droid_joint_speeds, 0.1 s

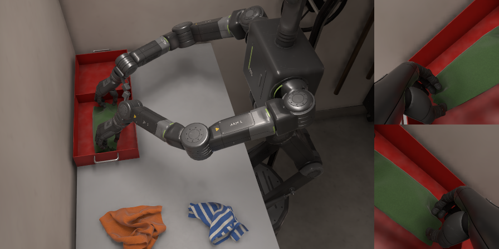R joints 58 32 -59 73 41 -60 34, 630 -219 51, 0 0 -100, 100 6 0, 27, tips 15 26 125, 21 68 126, 4 68 125, -13 68 121, -28 70 109. L joints 74 4 -89 55 45 -58 59, 634 -20 51, 0 0 -100, -100 8 0, 26, tips 15 -26 124, 21 -68 125, 4 -67 125, -13 -68 122, -28 -70 109. Torso joints 360. Base. Camera 488 869 1234, -12 -61 -79, -98 18 0

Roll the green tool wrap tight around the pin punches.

[0.07, 0.09, 0.05, 0.25, 0.04, -0.23, 0.05, 0.72, 0.000, 0.000, 0.000, 0.000, 0.000, 0.000, 0.000, 0.000, 0.000, 0.000, 0.000, 0.000, 0.000, 0.000, 0.000, 0.12, 0.10, 0.08, 0.26, 0.04, -0.21, 0.02, 0.73, 0.000, 0.000, 0.000, 0.000, 0.000, 0.000, 0.000, 0.000, 0.000, 0.000, 0.000, 0.000, 0.000, 0.000, 0.000, 0.000, 0.000, 0.000, 0.00]
